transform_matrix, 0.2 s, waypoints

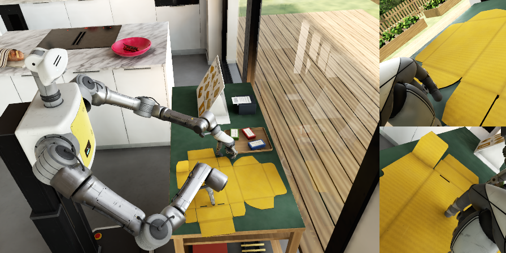R 606 -34 834, 1 2 -100, -1 100 2, 76, tips 8 -13 132, 17 109 135, 6 47 80, -11 44 72. L 737 193 826, 2 -17 -98, -87 49 -10, 25, tips 15 -22 122, 17 -79 124, 7 -47 81, -11 -44 71. Base. Camera 468 -966 1967, 6 79 -61, 99 -11 -5
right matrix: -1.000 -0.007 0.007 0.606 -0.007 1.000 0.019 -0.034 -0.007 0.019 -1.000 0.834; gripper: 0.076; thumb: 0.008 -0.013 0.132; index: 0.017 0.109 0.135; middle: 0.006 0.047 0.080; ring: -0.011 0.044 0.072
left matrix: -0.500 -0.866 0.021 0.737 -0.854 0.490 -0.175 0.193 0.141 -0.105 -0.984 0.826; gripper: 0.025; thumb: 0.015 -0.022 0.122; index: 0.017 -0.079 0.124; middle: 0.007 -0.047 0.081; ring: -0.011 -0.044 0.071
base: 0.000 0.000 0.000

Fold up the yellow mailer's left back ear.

right matrix: -1.000 -0.003 -0.001 0.605 -0.003 1.000 -0.003 -0.036 0.001 -0.003 -1.000 0.820; gripper: 0.061; thumb: 0.009 -0.005 0.134; index: 0.016 0.098 0.137; middle: 0.006 0.048 0.081; ring: -0.011 0.044 0.071
left matrix: -0.499 -0.866 0.018 0.738 -0.854 0.488 -0.180 0.186 0.147 -0.105 -0.984 0.824; gripper: 0.024; thumb: 0.015 -0.023 0.122; index: 0.017 -0.078 0.124
